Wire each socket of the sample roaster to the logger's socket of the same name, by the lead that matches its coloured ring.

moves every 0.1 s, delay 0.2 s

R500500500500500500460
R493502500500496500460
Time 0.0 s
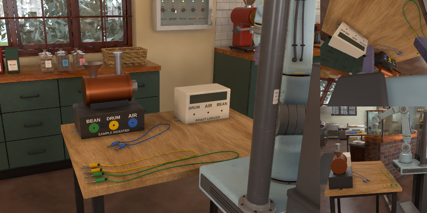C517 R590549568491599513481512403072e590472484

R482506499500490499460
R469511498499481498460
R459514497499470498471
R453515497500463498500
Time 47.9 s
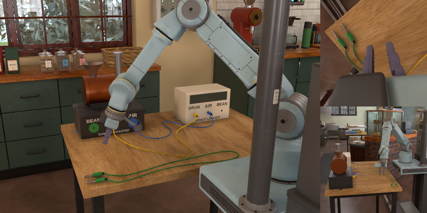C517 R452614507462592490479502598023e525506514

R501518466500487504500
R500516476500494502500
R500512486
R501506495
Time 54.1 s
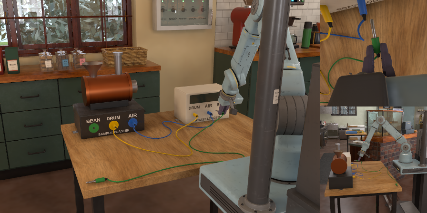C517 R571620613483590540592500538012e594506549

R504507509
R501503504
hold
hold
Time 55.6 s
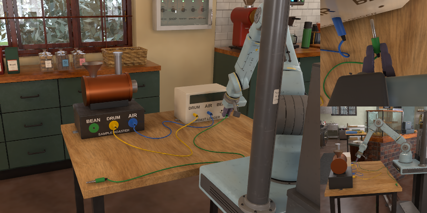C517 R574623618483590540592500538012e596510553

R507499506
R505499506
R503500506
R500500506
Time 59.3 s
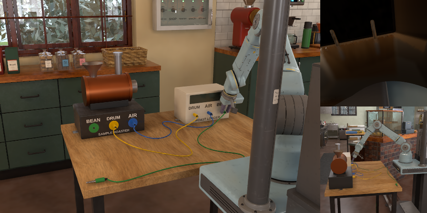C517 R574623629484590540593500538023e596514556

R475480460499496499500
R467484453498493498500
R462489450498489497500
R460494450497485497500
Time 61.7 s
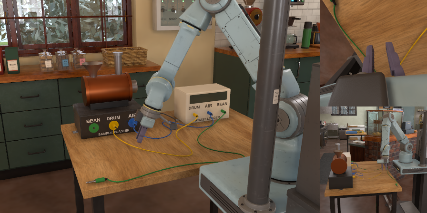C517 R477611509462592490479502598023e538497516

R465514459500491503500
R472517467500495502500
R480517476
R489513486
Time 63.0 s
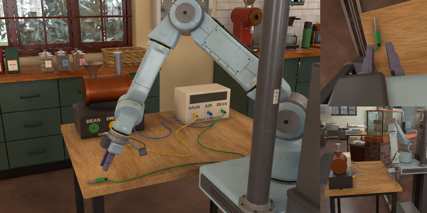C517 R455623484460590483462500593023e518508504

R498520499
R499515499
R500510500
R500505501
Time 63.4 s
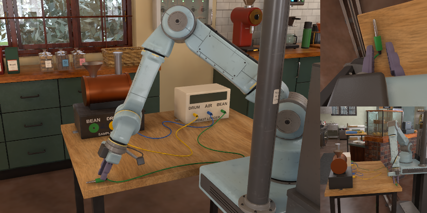C517 R454631483460590483462500593023e513514503

R500502500
hold
hold
R500500500500500500477
hold
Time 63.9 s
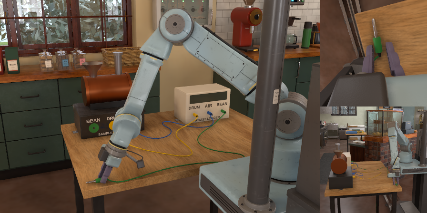C517 R454632483460590483462500593023e512515502

hold
hold
hold
hold
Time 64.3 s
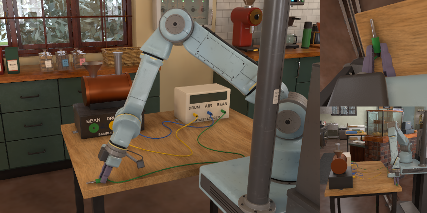C517 R454632483460590483462500593012e512515502

hold
hold
R499489503
R498477508500503499500
R494471521500511497500
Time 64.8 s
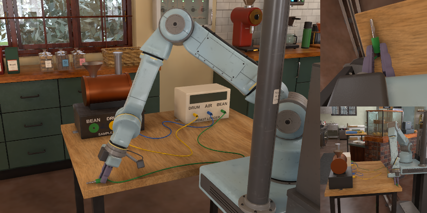C517 R454632483460590483462500593012e513514503

R489472532500519494500
R486479539500525493500
R486487540500528494500
R486493541501529495500
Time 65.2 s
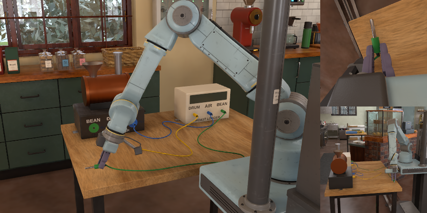C517 R450620494463592491482502598012e518507502

R486496542501529496500
R486498542502530497500
R485500543502530498500
R485501543503530500500
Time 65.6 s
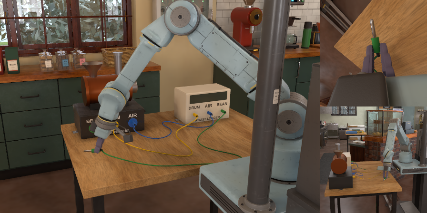C517 R444617514470595509531501595012e514510496

R486502544504530501500
R487502543504529502500
R487503542504529503500
R487505544505528504500
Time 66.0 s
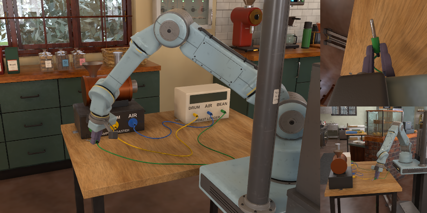C517 R438617533476594525569498573012e506518491

R487506542505526505500
R489507540504520504500
R491508536503512503500
R494508527501506502500
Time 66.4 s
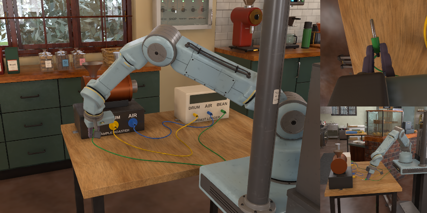C517 R433619549482591538590499545012e499532491

R496506516
R498503507
hold
hold
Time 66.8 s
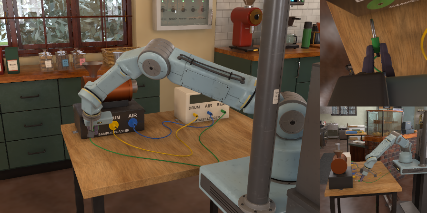C517 R430622559483590541593500537012e497538496

hold
hold
hold
R499500499
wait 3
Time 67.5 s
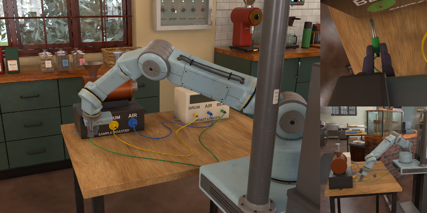C517 R430622559483590541593500537012e497538496

R502500502
R505500504
R507500506
R507500506
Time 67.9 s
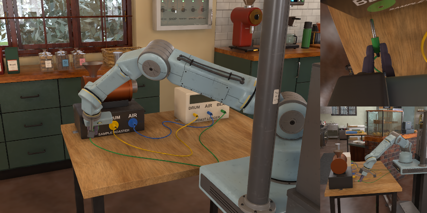C517 R431622560483590541593500537012e497538497

R505500506
R503500506
R501500507
R498500508
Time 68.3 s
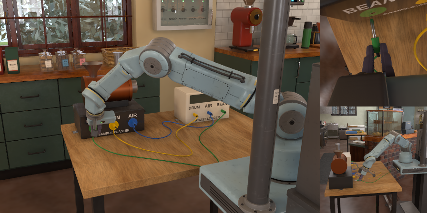C517 R433622563483590541593500537012e498537498

R497500509
R496500509
R496500510
R496500510
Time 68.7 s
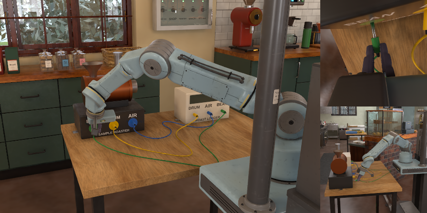C517 R432622566484590541593500537012e498539501

R496500512
R496500513
R495499515
R494499517502499501500
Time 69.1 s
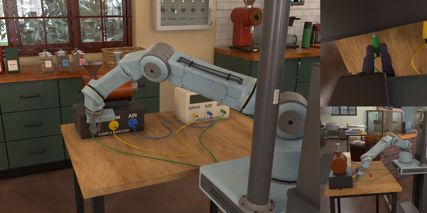C517 R431622568484591539593500537012e498542504

R495500515
R496499512
R496499511
R497499511
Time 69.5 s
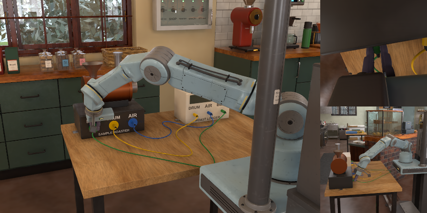C517 R430623571485591539593500537013e498545507

hold
hold
R499499504
R500499499
R501498498
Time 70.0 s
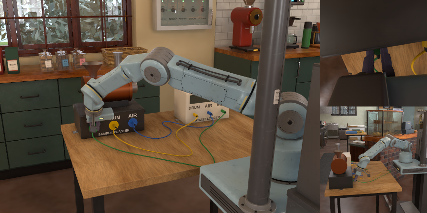C517 R430623571484591539593500537012e498544507

hold
hold
R500499500500500500500
hold
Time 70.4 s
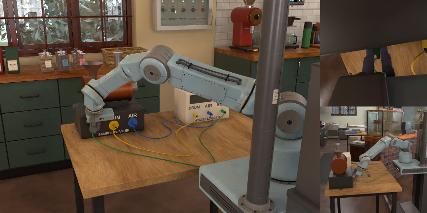C517 R430623571483590541593500538012e498543506

hold
hold
R500500500
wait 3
R500500500500500500511
hold
hold
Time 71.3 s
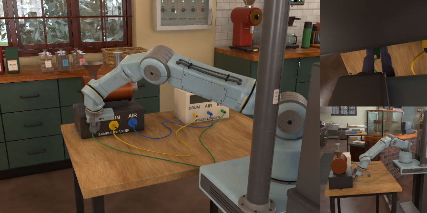C517 R430623571483590541593500538012e498543506

hold
hold
R501494496
R502485491
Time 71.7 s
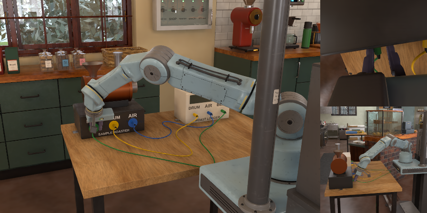C517 R430623571483590541593500538023e498544506

R503475484
R504469480
R505466478
R507466477
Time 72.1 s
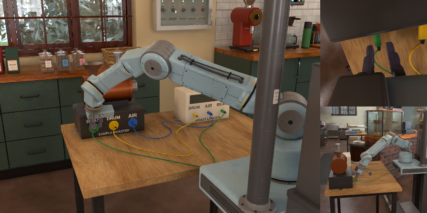C517 R431615567483590541593501538023e500534500

R508470478
R507474480
R506480484
R504486489
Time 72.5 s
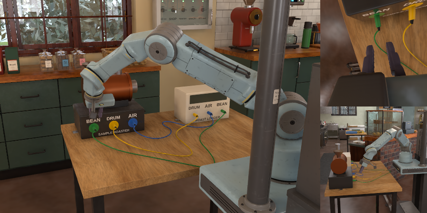C517 R434600556483590541593501538023e504522492

R503492494
hold
hold
hold
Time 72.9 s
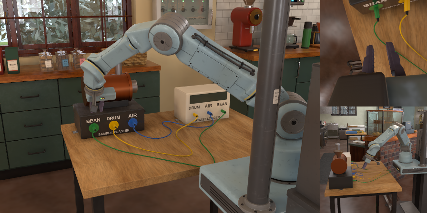C517 R436596553483590541593500538023e506518489

hold
hold
hold
hold
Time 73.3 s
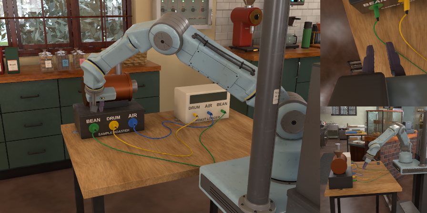C517 R436596553483590541593500538023e506518489

hold
hold
hold
hold
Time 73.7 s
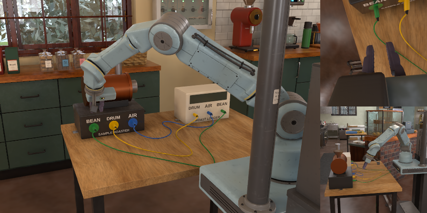C517 R436596553483590541593500538023e506518489

done
